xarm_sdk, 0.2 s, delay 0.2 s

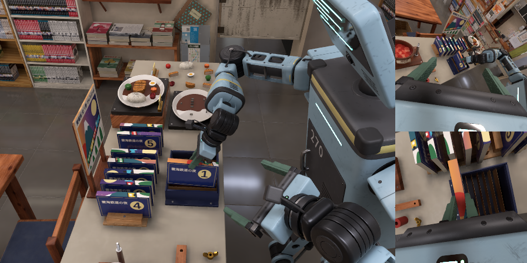R 441 -178 161, 46 -6 -89, -12 -99 1, 19. L 360 214 478, 45 -79 -42, -68 -60 41, 110. Base. Camera 506 628 977, -7 -76 -64, -100 8 2
right.set_servo_cartesian([441.0, -177.6, 160.5, 179.5, -27.4, -6.8])
right.set_gripper_position(150)
left.set_servo_cartesian([360.1, 214.5, 478.4, 136.1, -54.1, -10.5])
left.set_gripper_position(850)
base.move(0.0, 0.0, 0.0)

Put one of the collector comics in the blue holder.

right.set_servo_cartesian([442.9, -165.1, 169.8, 179.4, -23.9, -6.2])
right.set_gripper_position(3)
left.set_servo_cartesian([360.2, 214.7, 478.1, 136.0, -54.1, -10.5])
